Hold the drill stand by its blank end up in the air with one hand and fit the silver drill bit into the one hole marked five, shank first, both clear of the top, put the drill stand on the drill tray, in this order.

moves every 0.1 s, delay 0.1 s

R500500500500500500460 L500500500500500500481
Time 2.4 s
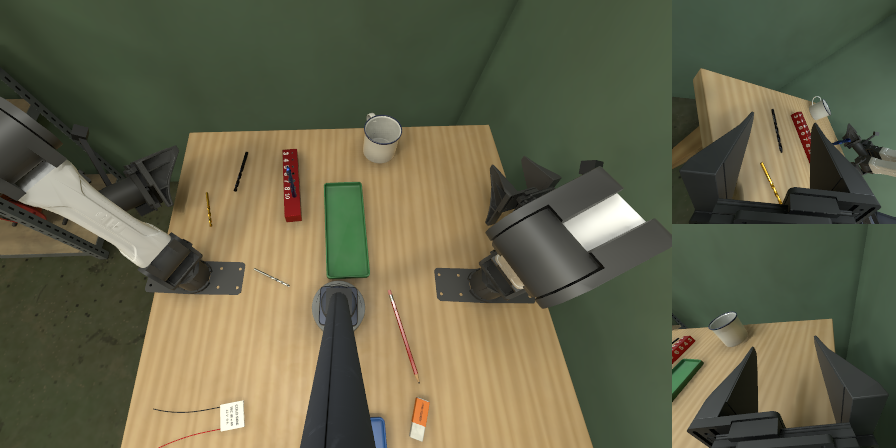C565 R586624346467520592594500534075 L408627356566523571566438459075

R496502500500497497460 L506499499502504504500
R489505500499493491461 L514499498504511510500
R478508501499486485500 L529499496509522518500
R466509503499479478500 L545501495514534527500
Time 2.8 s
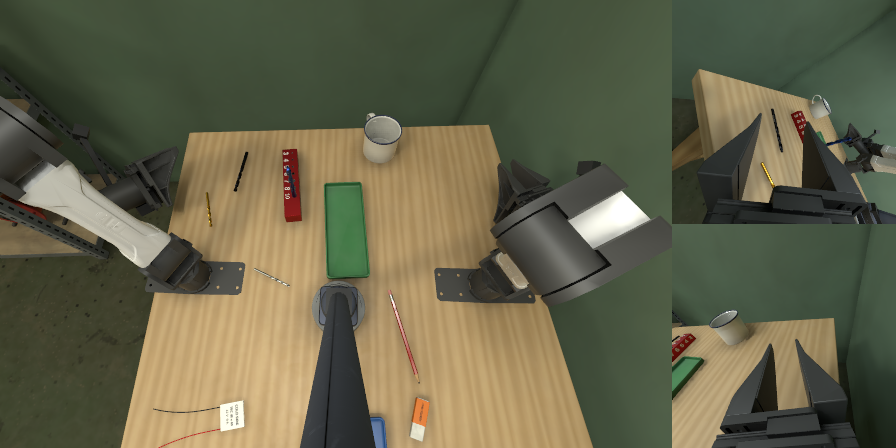C565 R584625346465521591593499536030 L410627356568524570567440456056

R458510507499473472500 L557501490518543531500
R454511509501470467500 L565501483521549531500
R454511511501469465500 L565501475522551529500
R455511512502470464500 L562501470524552526500
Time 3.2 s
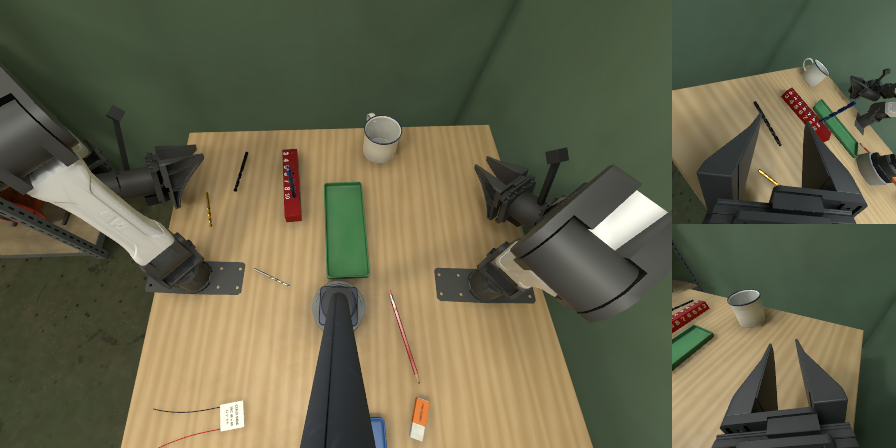C565 R570627347446530579577479560030 L426627354583534545555465425056

R455513512502469465500 L557503466525552524500
R455516512501469466500 L551505463527553523500
R455519509498468468500 L545506460529553521500
R454521504496467468500 L539506457530554518500
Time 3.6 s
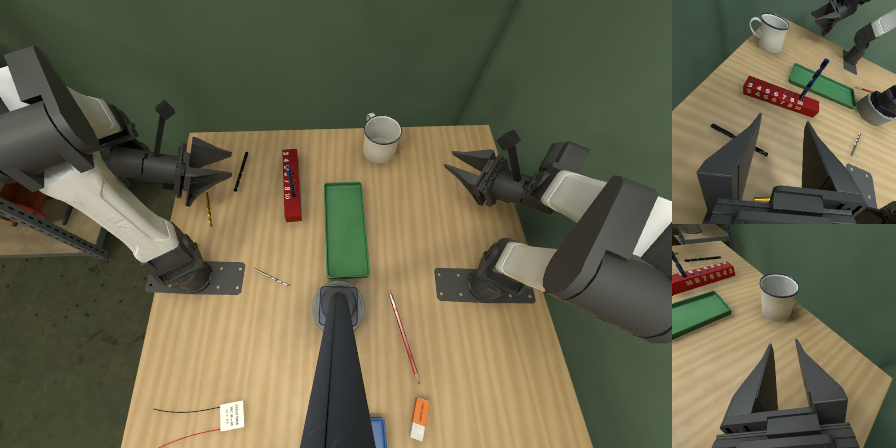C565 R554629349433546558543460581030 L444627346588546510515492402056

R454521499496466468500 L533507456530554515500
R455521495496465467500 L526508456530554513500
R457521493496464467500 L520508458530554511500
R460520493497463466500 L515507459531554509500
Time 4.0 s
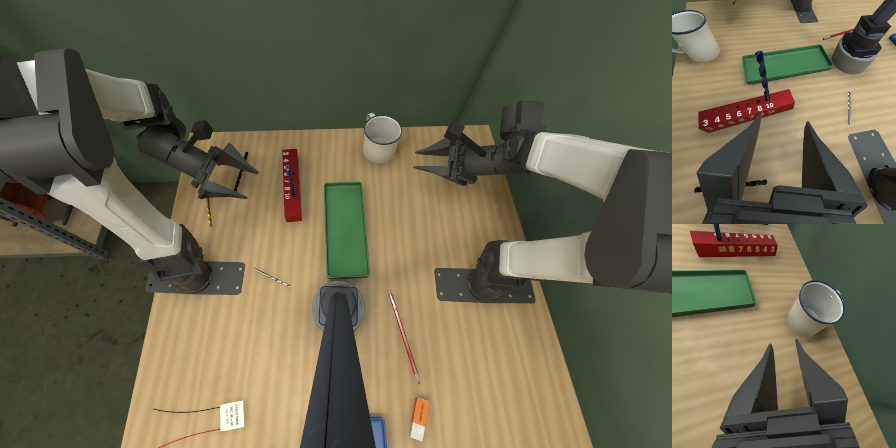C565 R538632350431564533500455589030 L456629334578559481464518408056

R461517493498463467500 L510507462531555507500
R462515494499464469500 L505507464531555505500
R465513496499467472500 L501508468531556503500
R469510498499472477500 L498509473532557501500
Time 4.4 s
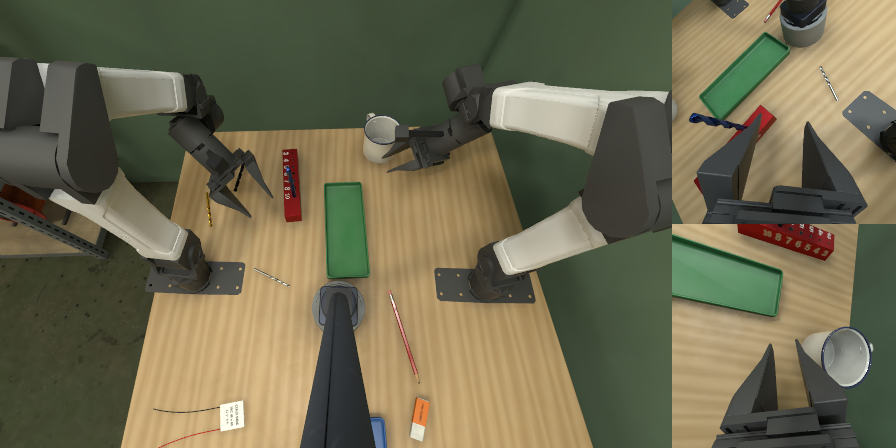C565 R522634351442581510457459581030 L462631323560571462424535446056

R475508500499479483500 L496510479533557499500
R481505500499485488500 L495510485534558497500
R489503501500491493500 L494510491533558495500
R495503501500495495500 L493510497533558494500
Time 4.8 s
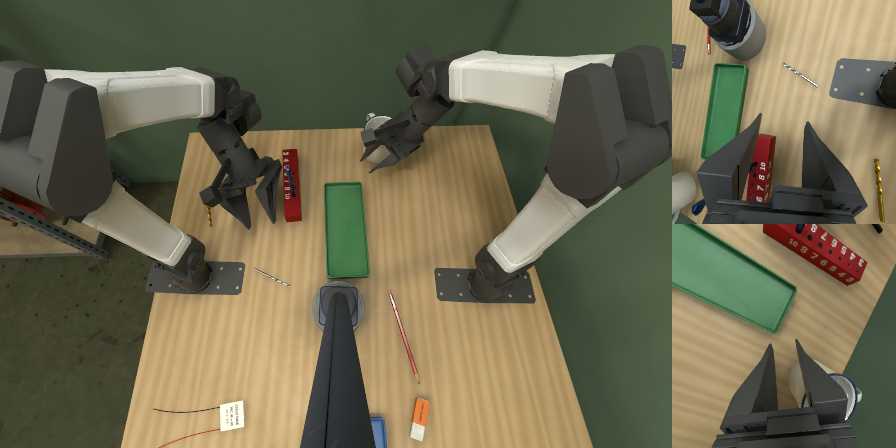C565 R512635352453588500436466569030 L463633314538581456410543503056

L493510502531559493500
L493509506530560492500
L495508512529560491500
L497507517528560491500
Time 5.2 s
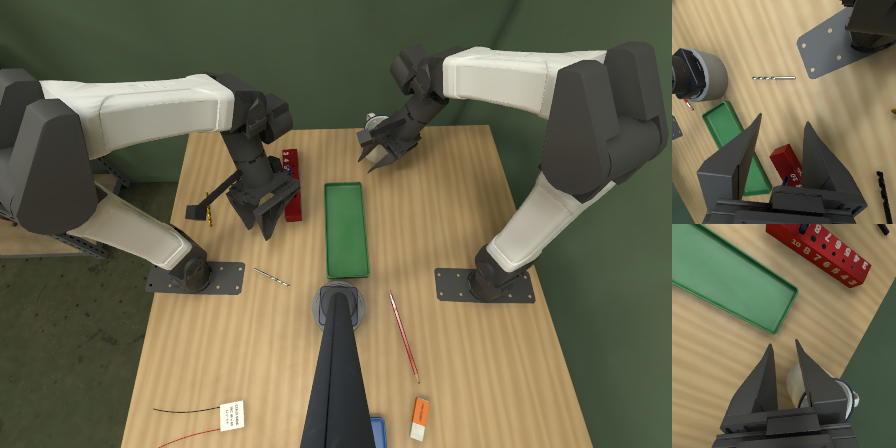C565 R512635352455589499434468568030 L461636310520590462430540559056

L498507520527561491500
L499508523526562492500
L501508525524563493500
L503508528523563495500
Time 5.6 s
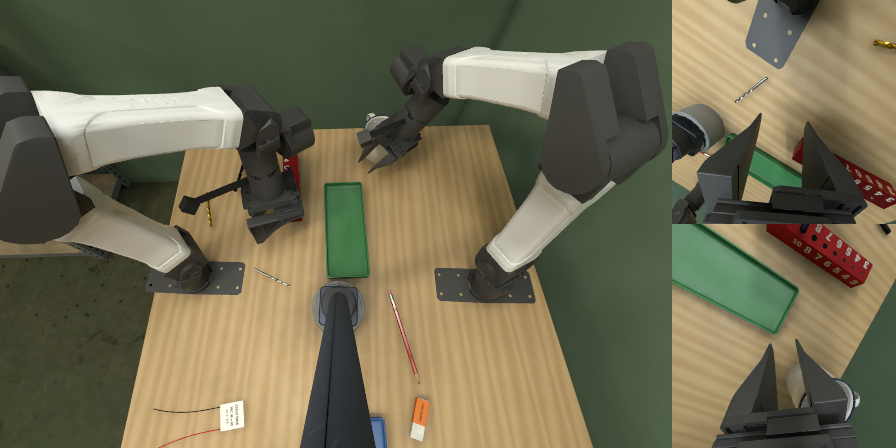C565 R512635352455589499434468568030 L461638312508596474477527593056

L505508529522564497500
L507508531522564498500
L511506532522565500500
L515503534522565501500
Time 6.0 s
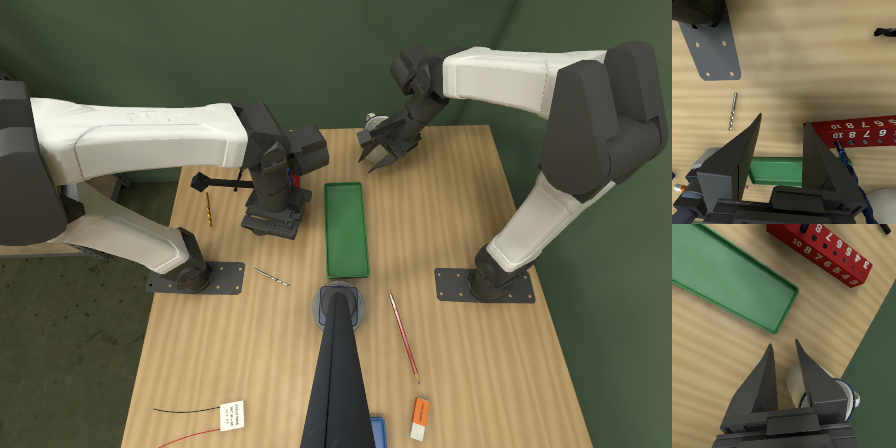C565 R512635352455589499434468568030 L462640318501599490533509594056

L519501535522565503500
L522499534521564505500
L523498531520562507500
L524497526519558508500
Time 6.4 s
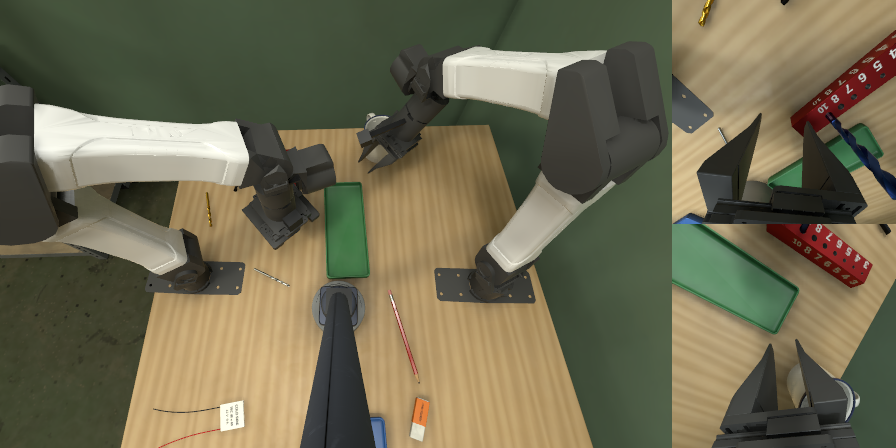C565 R512635352455589499434468568030 L467641325498600508579497562056

L522497520517551508500
L519497514515543507500
L514497509511531506500
L509498505
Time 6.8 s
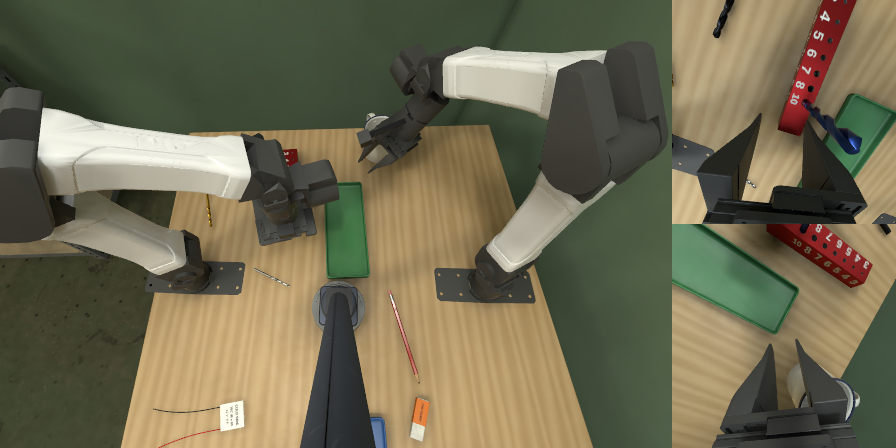C565 R512635352455589499434468568030 L472641330497598522598498521056

L505498503
hold
hold
L501501501
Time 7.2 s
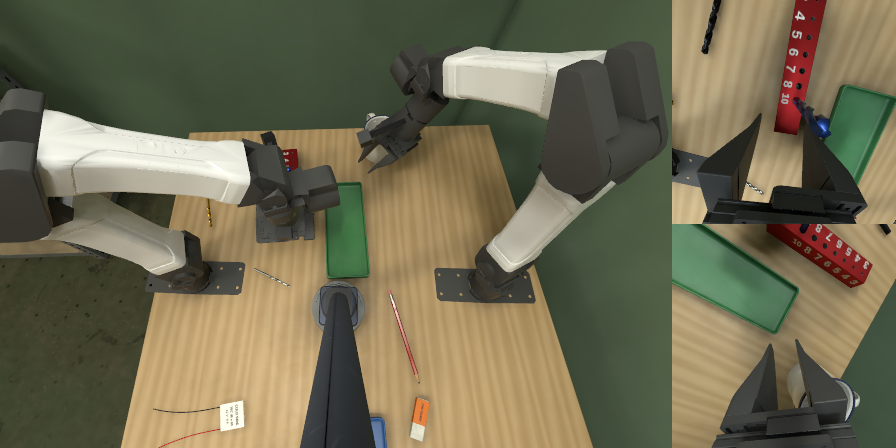C565 R512635352455589499434468568030 L474641331498597526600500510056

L504507499500501498500
L507514496498499497500
L510521496497499496500
L511527496
L510529498496500498500
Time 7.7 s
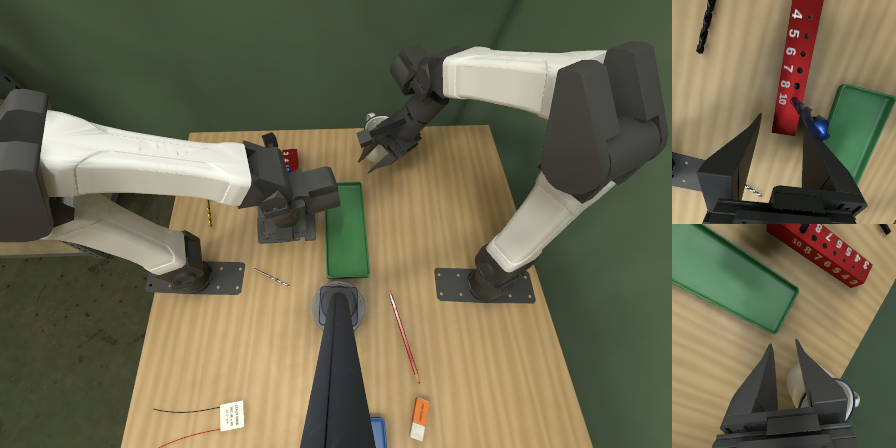C565 R512635352455589499434468568030 L475642331499597526600498510056

L507528500
L504524502498501499500
L500521502498501500500
L497517501498501501500
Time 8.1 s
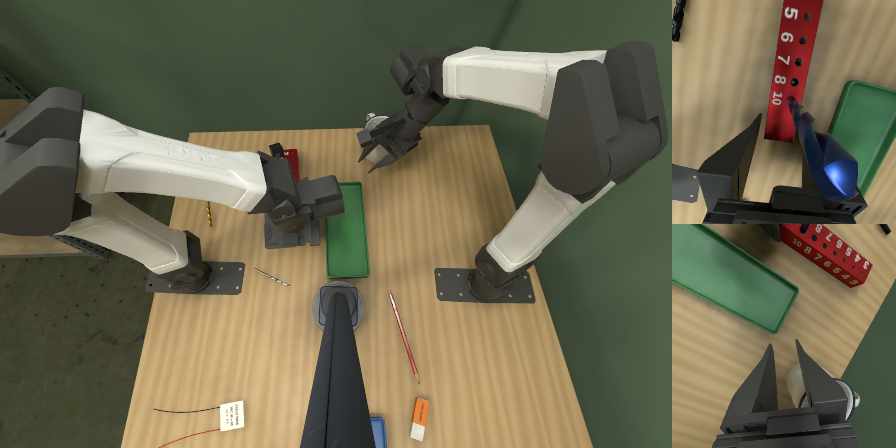C565 R512635352455589499434468568030 L476649330500597524599498510056

L496513500498500502500
L496510499
hold
hold
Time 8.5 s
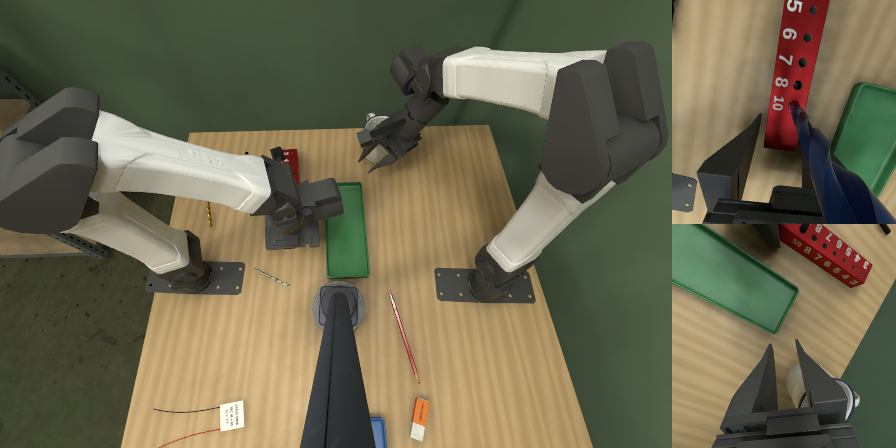C565 R512635352455589499434468568030 L476652331499597523599499510056

hold
L498506499499501501460
L498505499499501501460
L497505499499501501460
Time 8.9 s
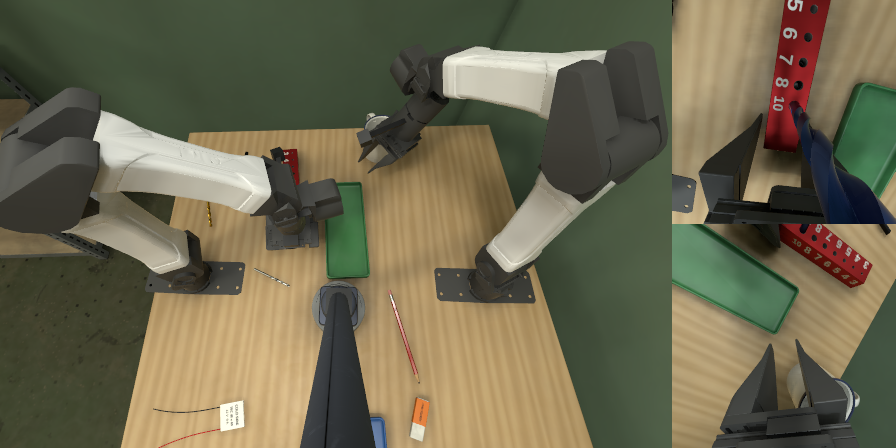C565 R512635352455589499434468568030 L475653331499597523599499510043

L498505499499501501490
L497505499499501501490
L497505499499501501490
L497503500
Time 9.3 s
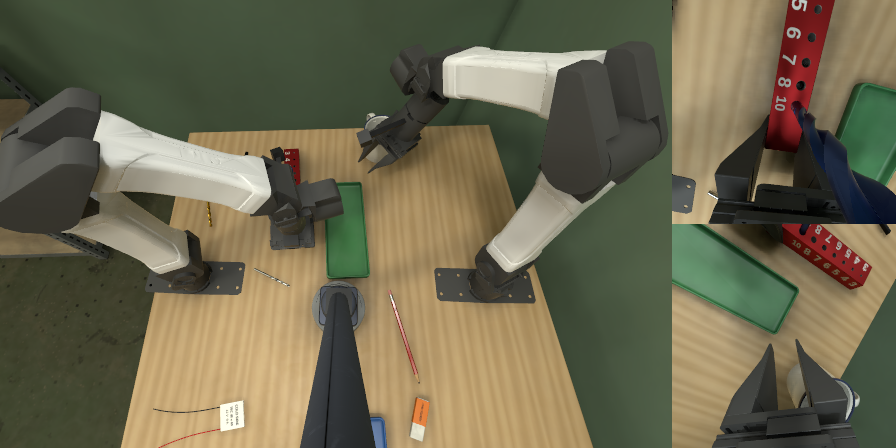C565 R512635352455589499434468568030 L476653331499597523599499510036

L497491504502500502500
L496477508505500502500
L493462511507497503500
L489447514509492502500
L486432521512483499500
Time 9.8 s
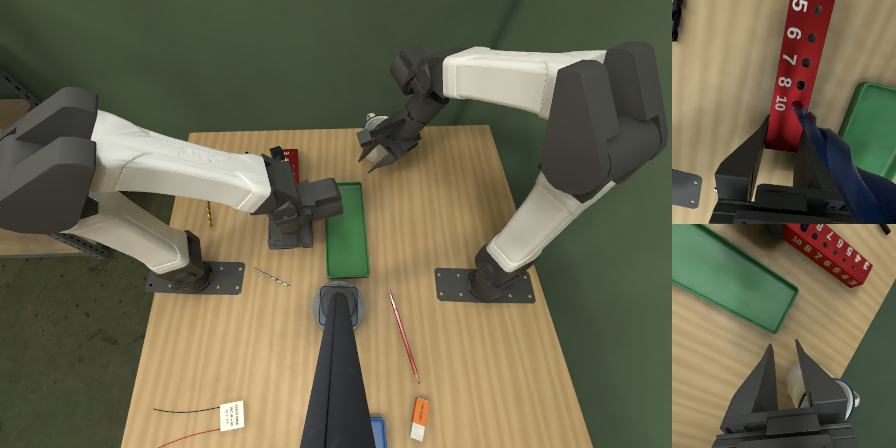C565 R512635352455589499434468568030 L474651331496597522599502510036

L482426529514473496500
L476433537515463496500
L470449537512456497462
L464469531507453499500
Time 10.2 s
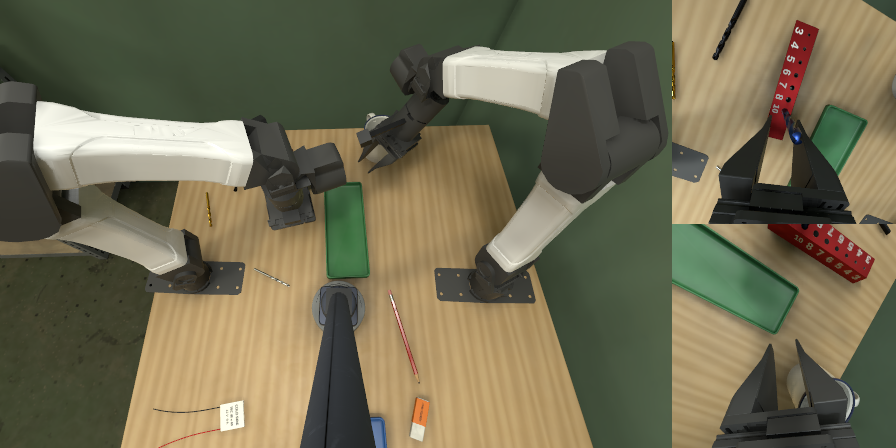C565 R512635352455589499434468568030 L473632338497595530595494531025

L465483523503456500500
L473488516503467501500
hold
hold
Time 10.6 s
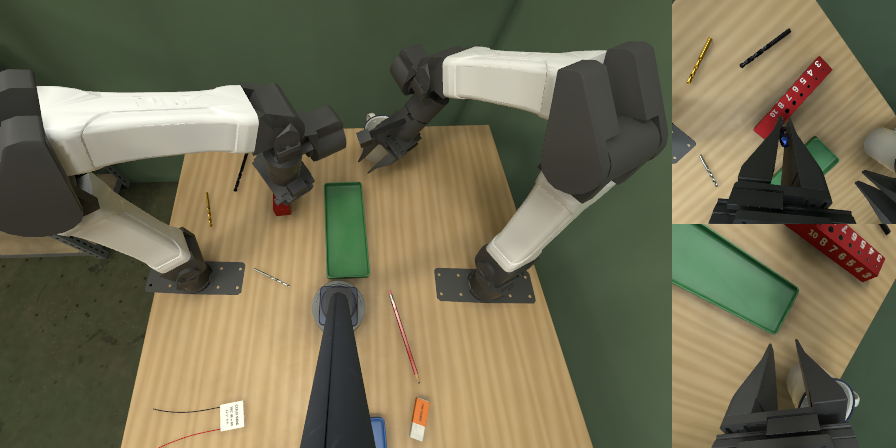C565 R512635352455589499434468568030 L465628344487595528577492563009

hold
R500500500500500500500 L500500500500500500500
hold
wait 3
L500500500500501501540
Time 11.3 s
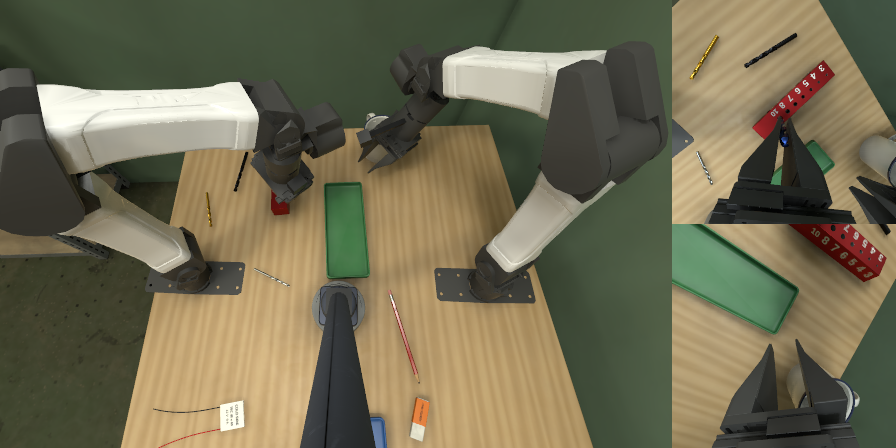C565 R512635352455589499434468568030 L465628344487595528574491566009

L502499500500500501540
L503499500500500501536
L503499500500499501500
L504498499500498501500
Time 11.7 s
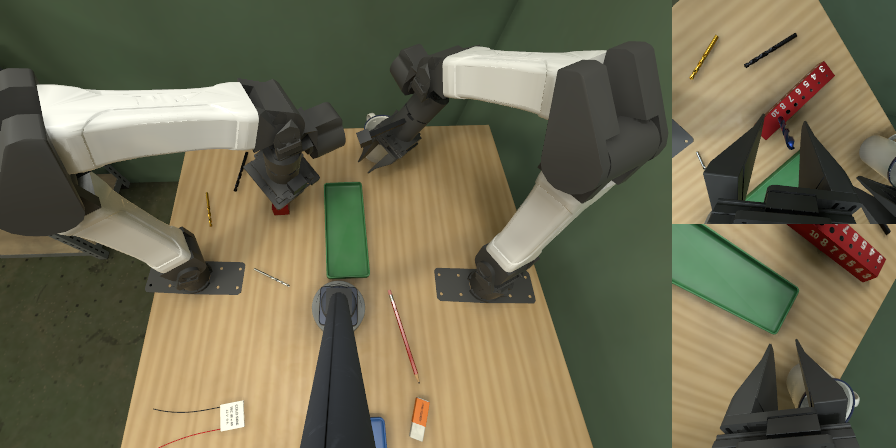C565 R512635352455589499434468568030 L465628344487595528574491566056

L507498497
L511498493500501500500
L519505486499510500500
L525512480497521500500
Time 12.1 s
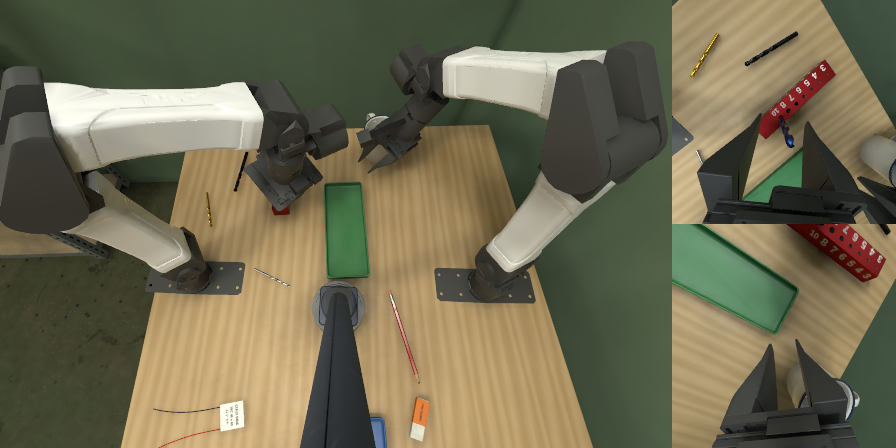C565 R512635352455589499434468568030 L466628343486595527574492567056

L525518479496532501500
L518523481495541502500
L509524483495543503500
L504520485496541502500
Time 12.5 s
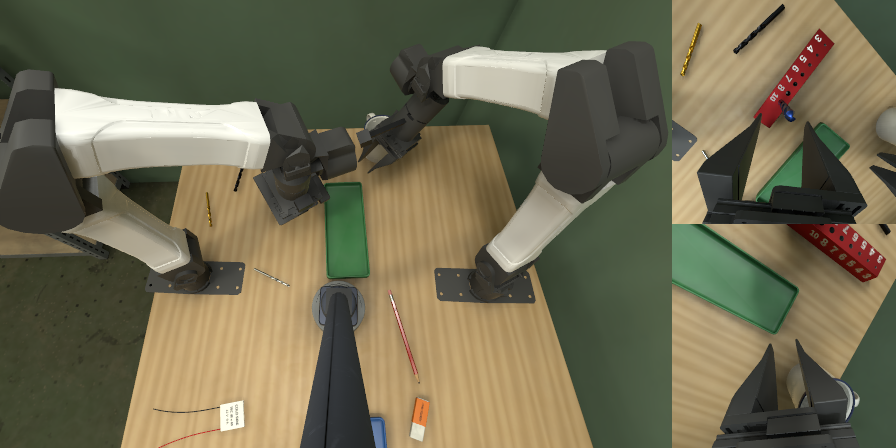C565 R512635352455589499434468568030 L471632338490596527587495549056

L503517487497536501500
L502516489497528501500
L500513492
L500509494
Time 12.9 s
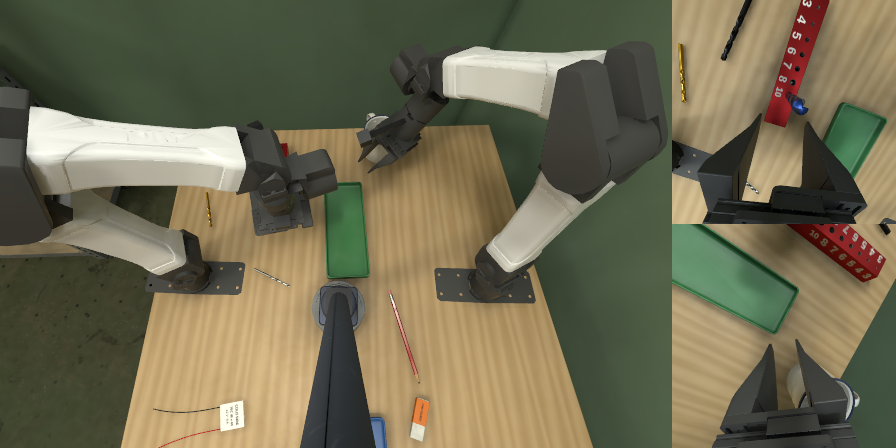C565 R512635352455589499434468568030 L470638334495596526598500519056

L501506496
hold
L502502497
L502502497499502499500
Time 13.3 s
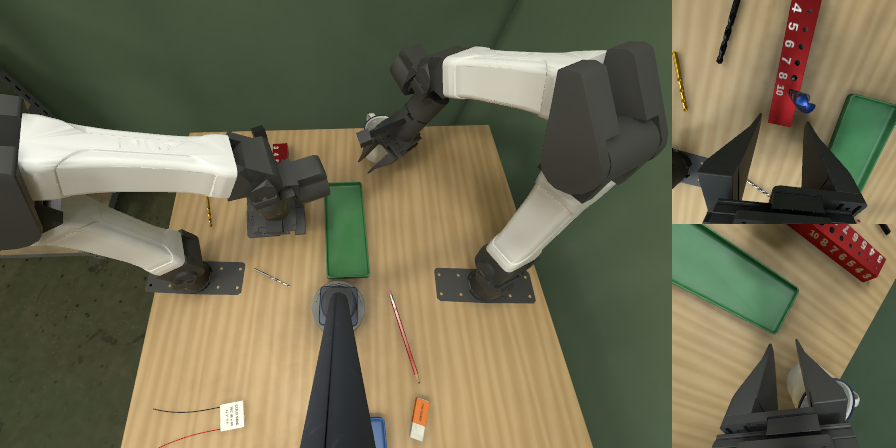C565 R512635352455589499434468568030 L469639333497597526599500511056

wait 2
L505504500499503497500
L508507503499503495500
L508516506498504495500
L506525507498504495500
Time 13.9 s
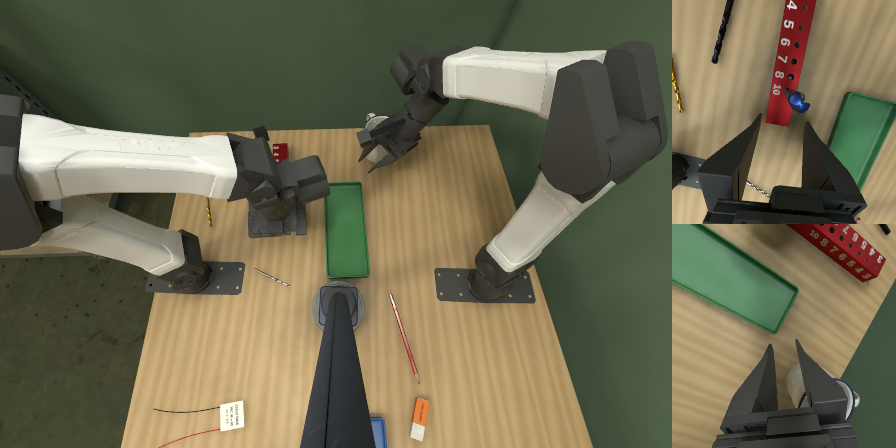C565 R512635352455589499434468568030 L470640333499597525600499509056

L502530508
L499532507498503498500
L498529505498502499500
L498524504498501500500
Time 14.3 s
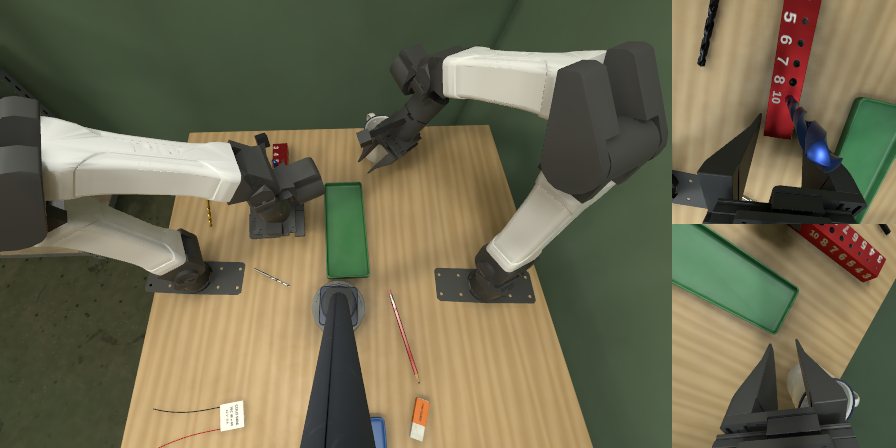C565 R512635352455589499434468568030 L468649335500597524600498508056

L498518502498500500500
L497513501498500501500
hold
L498507499
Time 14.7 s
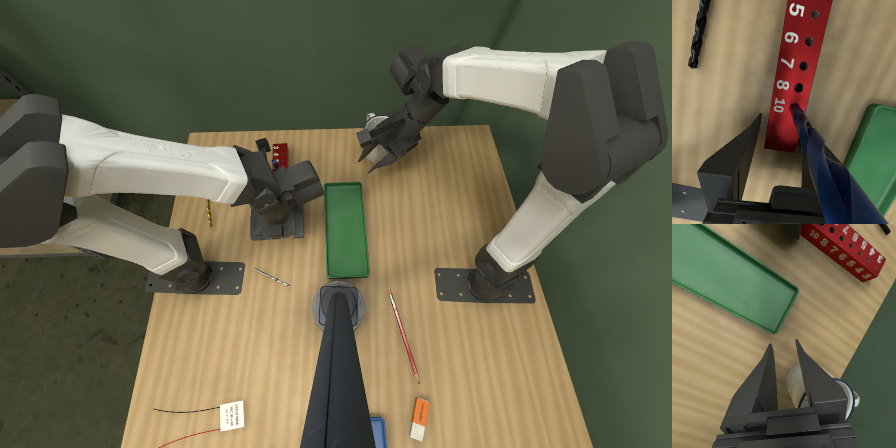C565 R512635352455589499434468568030 L468652336500597523600498509056

hold
hold
L498506498499500501460
L498506498499500501460
L498505498499500501460
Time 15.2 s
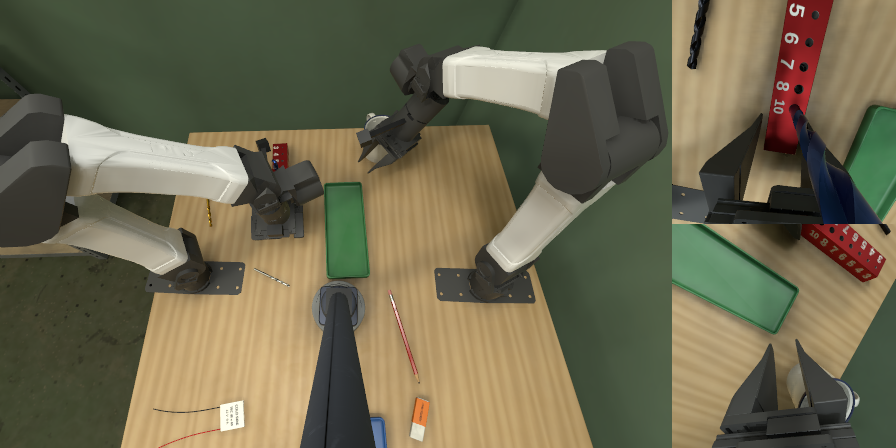C565 R512635352455589499434468568030 L468652336500597523600498509043

L498505498499501501490
L497505498499501501490
L497505498499501501490
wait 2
L498503499
L500493504502500500500
L503481509505500500500
L503471512507500500500
L503462513509500500500
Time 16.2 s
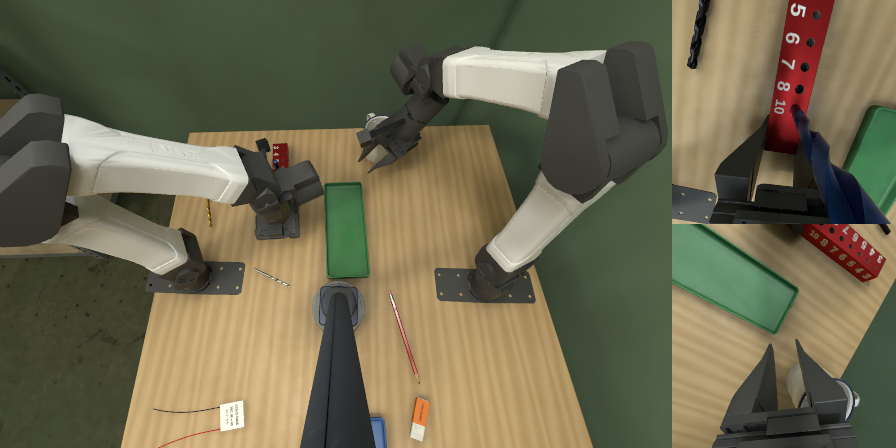C565 R512635352455589499434468568030 L468652336499597523600499509036

L504456514
L506452516510500497500
L508452517511499496500
L509454517511499495500
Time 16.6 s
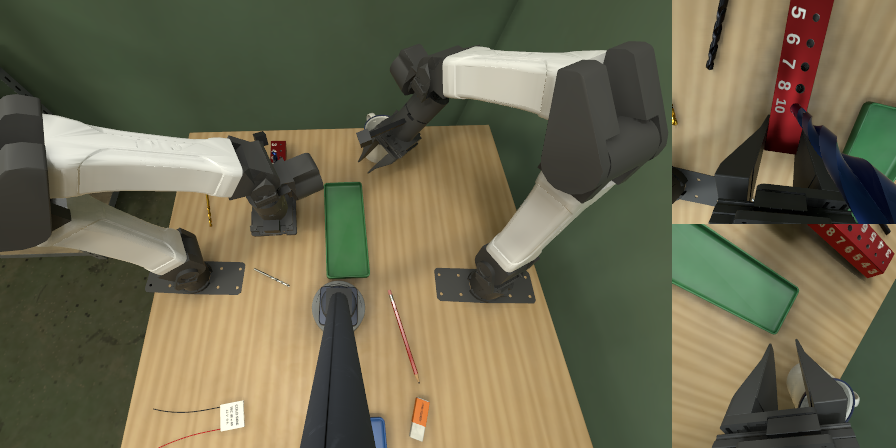C565 R512635352455589499434468568030 L467646336497597522600501509036

L511459518512500494500
L510463518512499493500
L510468517
hold
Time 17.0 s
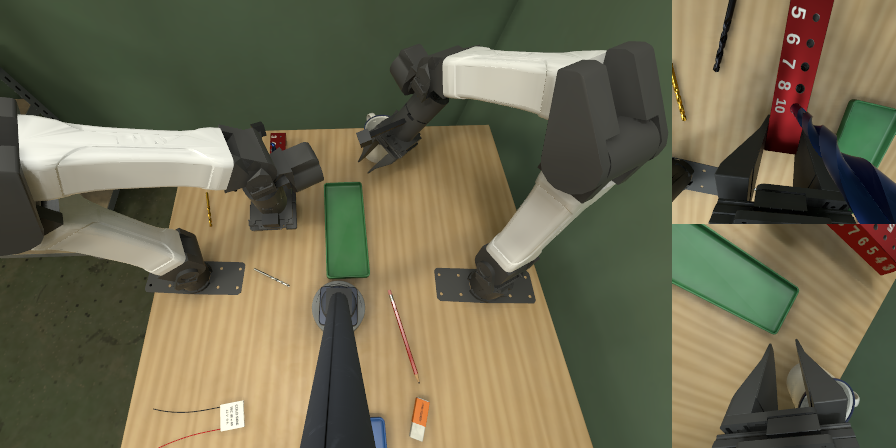C565 R512635352455589499434468568030 L468640336499597523600499509036

hold
hold
L505476519512493496500
L500477521512487497500
L494475523513479497500
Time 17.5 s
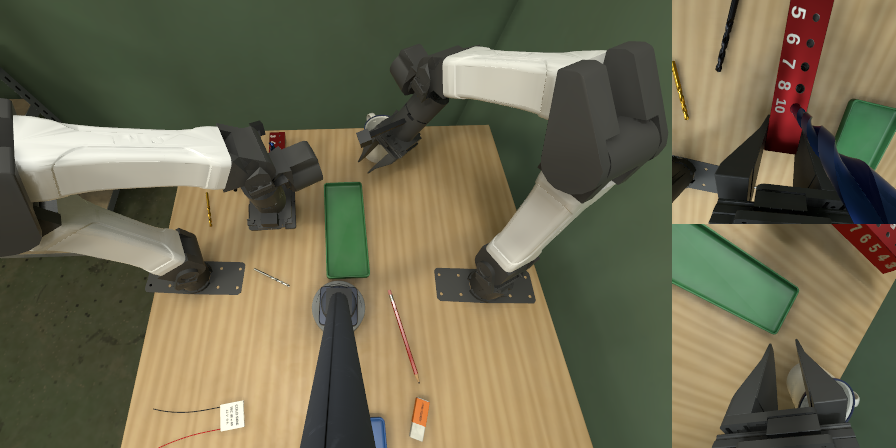C565 R512635352455589499434468568030 L467640336499597523600499509036

L489474525513471497500
L483472527514465497500
L478469528514459498500
L477468529515457498500
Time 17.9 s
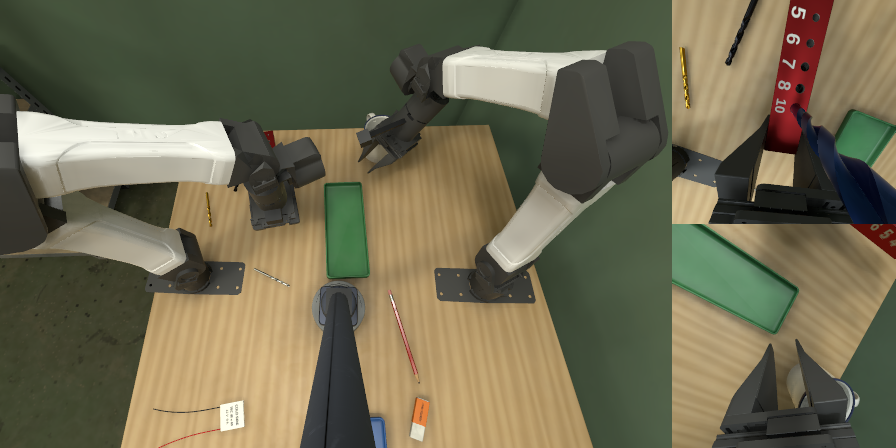C565 R512635352455589499434468568030 L465639337495598522596499527036

L477468528514456499500
L478471527513456500500
L479474525512456500500
L480476523511456500500
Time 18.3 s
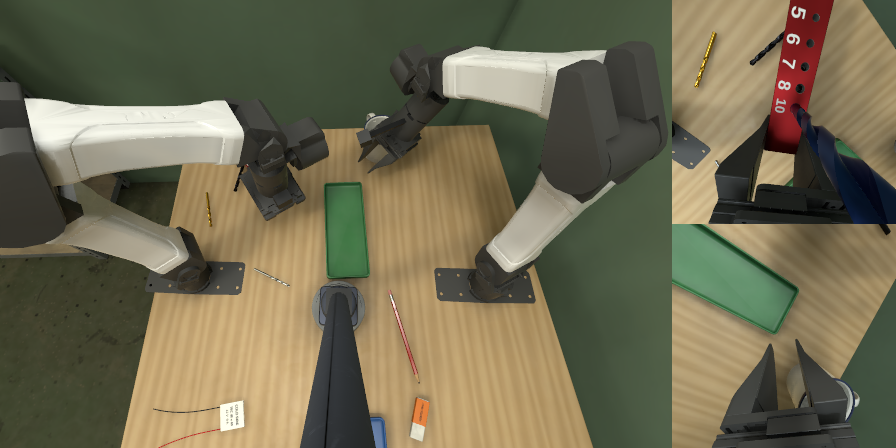C565 R512635352455589499434468568030 L461635341490597520580496560036

L482478522510456501500
L483480521509456501500
L485481520508457501500
L486483518507457502500
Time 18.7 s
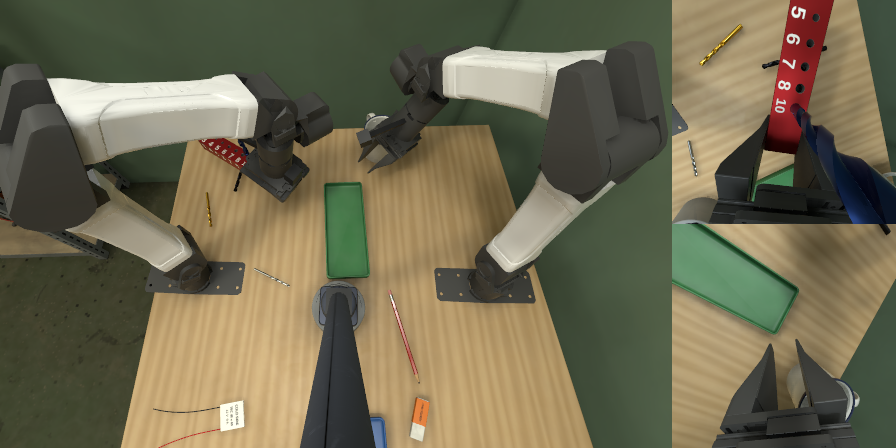C565 R512635352455589499434468568030 L458633345485597517550493586036

L487484516506457502500
L488486514504457502500
L488487512503457502500
L488487510502457502500
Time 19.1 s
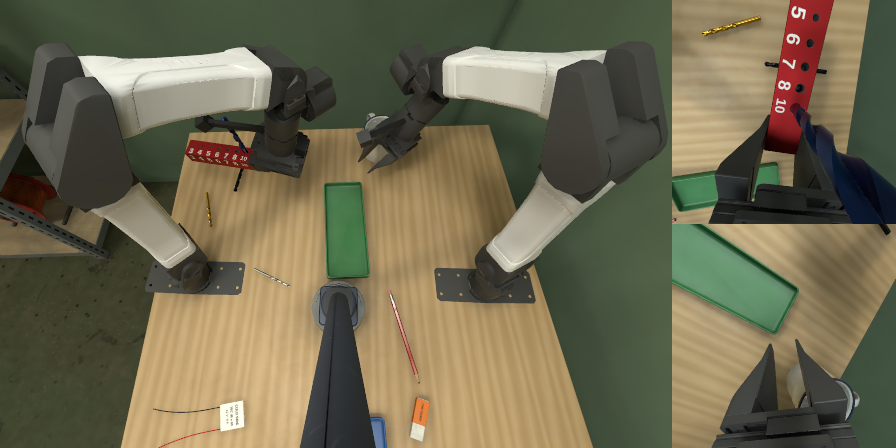C565 R512635352455589499434468568030 L457631351483598512508490599036

L488487509500458502500
L489487507499458502500
R499501499 L491487506498458501500
R497503495504496498500 L492487505497457501500
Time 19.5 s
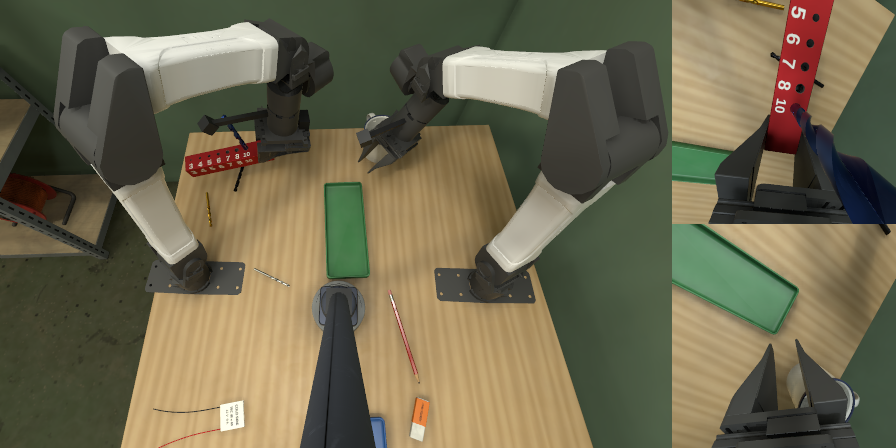C565 R512635352455589499434468568030 L457631356484598507474489596036

R493504489507492496500 L494487504495457500500
R483503477512486493500 L495487503494457499500
R472501465515479491500 L496488502493457499500
R463500454516474489500 L496488501492457498500
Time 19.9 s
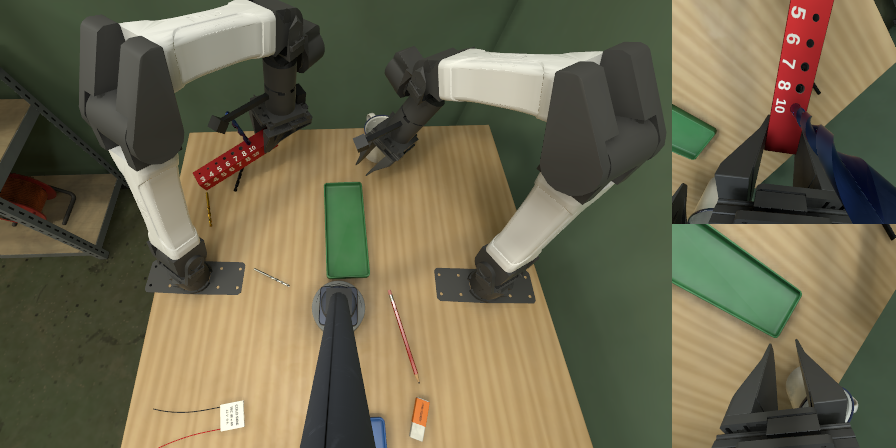C565 R510636349457590499430468564030 L458630362488599501439492579036

R459501448516470488500 L498488501491456497500
R458502447516469487500 L500488501490456496500
R458500448518467487500 L502487501490456495500
R458501449518465487500 L504487502489456493500
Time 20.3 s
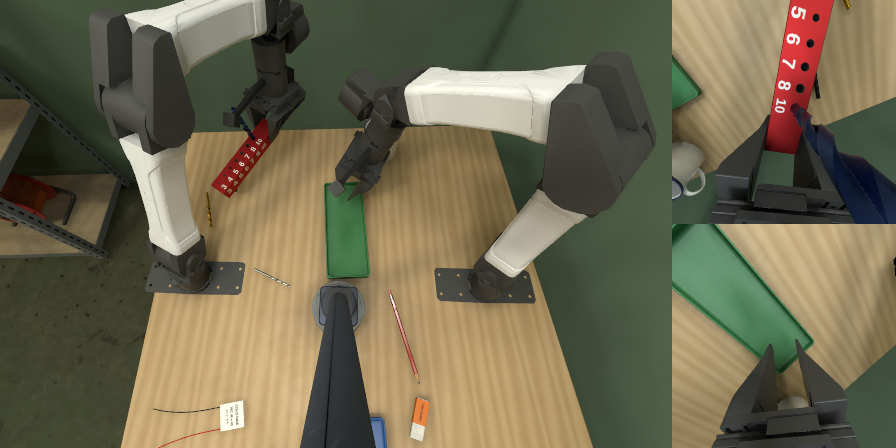C565 R497637332466594499412469536030 L459630367496600496414499550036

R462505448519463486500 L506487502488456492500
R468508451519461485500 L508486504488456491500
R474508456519460485500 L510485506488456489500
R479509462519460486500 L513485511489456487500
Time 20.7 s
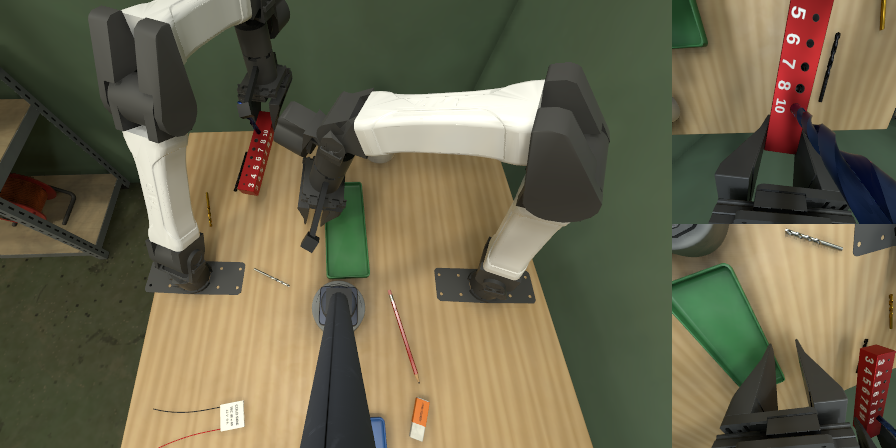C565 R482636315473596504404473497030 L460629373507600493401508514036

R482509467519460486500 L515485515490456485500
R486510470519461486500 L516486516490456484500
R488511472518463487500 L517487517489456483500
R489510476516468489500 L517484518489457481500
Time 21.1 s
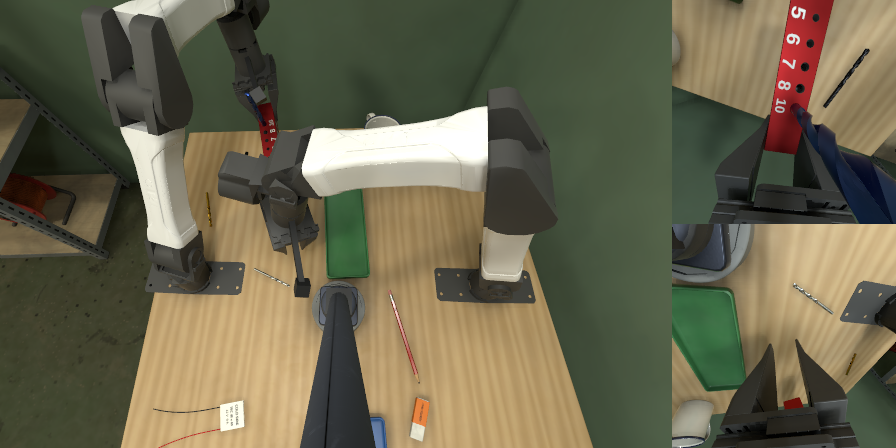C565 R474637301479597511411486457030 L460629379518598494404516476036

R491510479513474491500 L517481519490458480500
R493508485509482494500 L516480518491461479500
R494506490 L516481516491464480500
R496504496504494497500 L515481511492470481500
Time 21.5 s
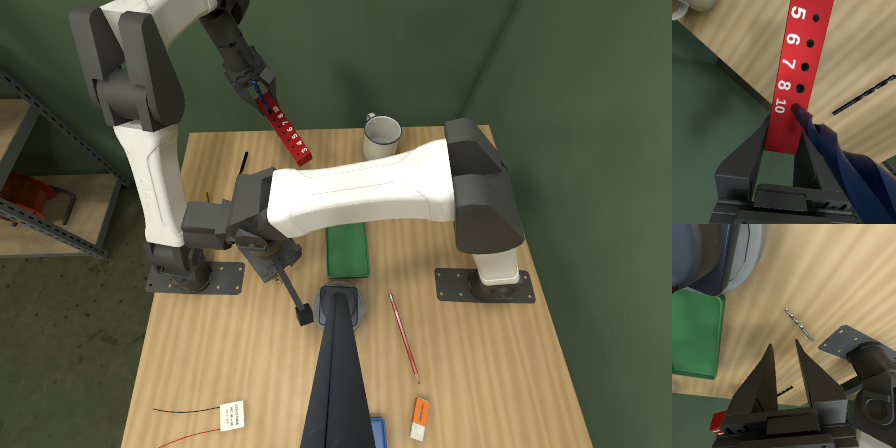C565 R469640292482597518426499432030 L460628387530595500424524440036

L515478508494476482500
R498503502 L514476503
hold
hold
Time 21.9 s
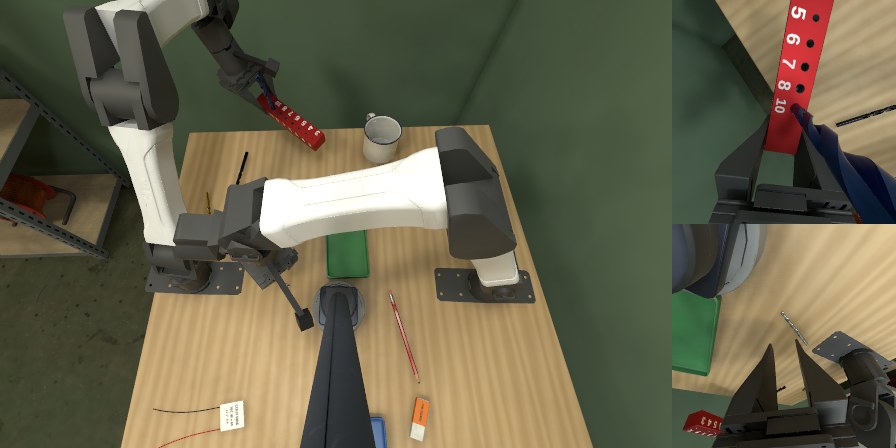C565 R468640291482597519428500430030 L460630390535594502438524425036

L514471495
hold
hold
R492505499499497503497
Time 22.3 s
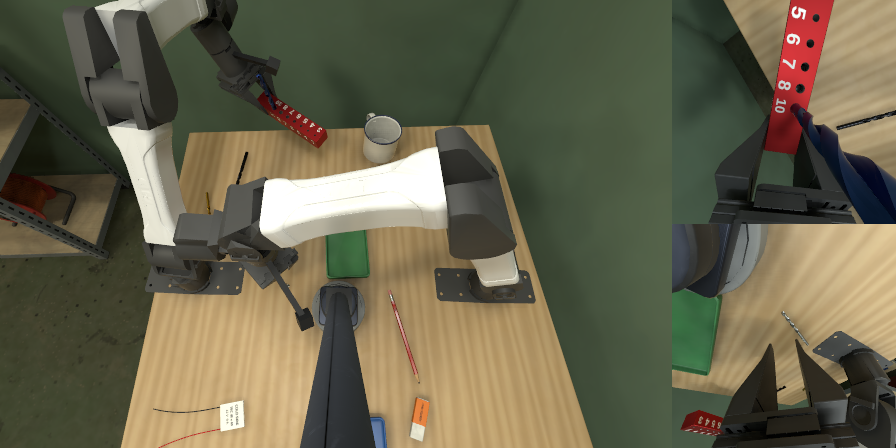C565 R469640291482597519428501430030 L460630391536593502441524423036

R485507496497496508500
R482513496496495510500
R483520496495494510500
R490525496496495506500
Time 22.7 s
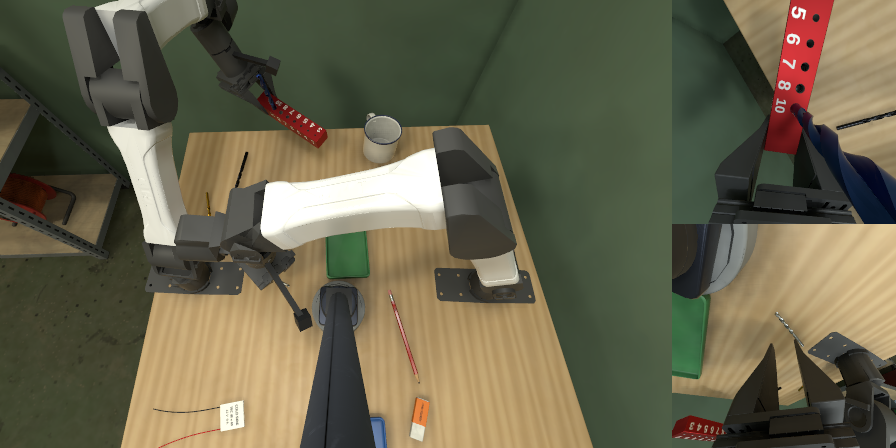C565 R466642291478596517430497429027 L460630391536593502441524423036

R494526498497497503500
R497523499498498501500
R500520500
R502519501
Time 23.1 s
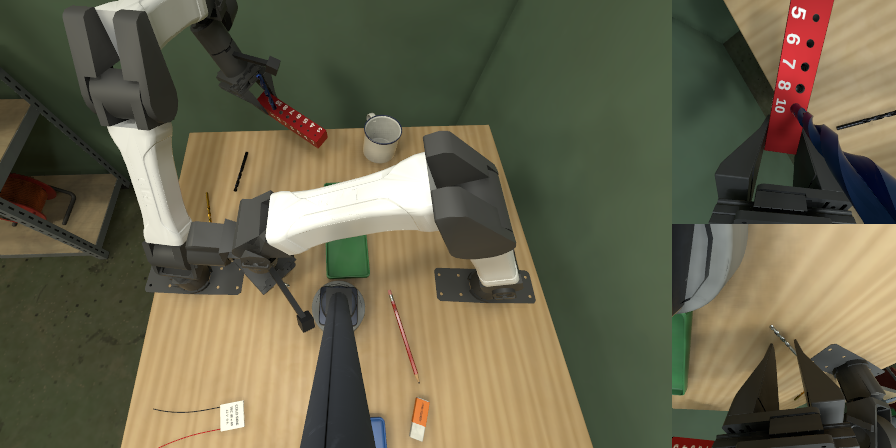C565 R465648290475596514432493427027 L460630391536593502441524423036

R503519501499500498500
R502518501
R502517501
R503517501
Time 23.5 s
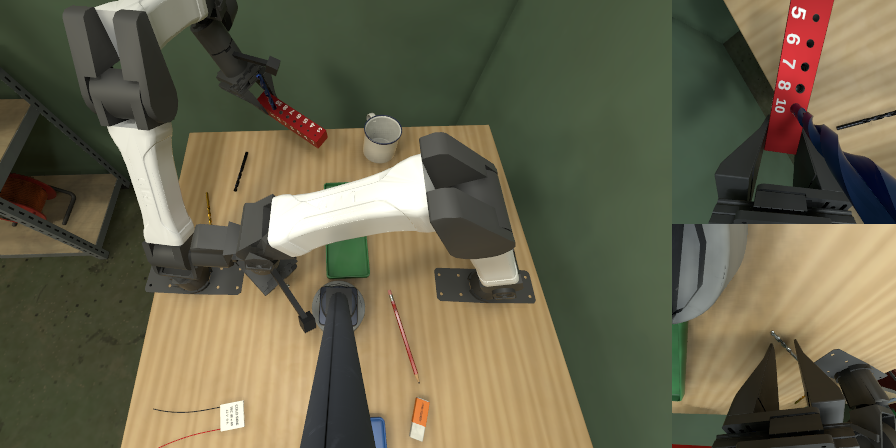C565 R465650290474596514432493427027 L460630391536593502441524423036

R505517501499500497500
hold
hold
R505514501500500497473
hold
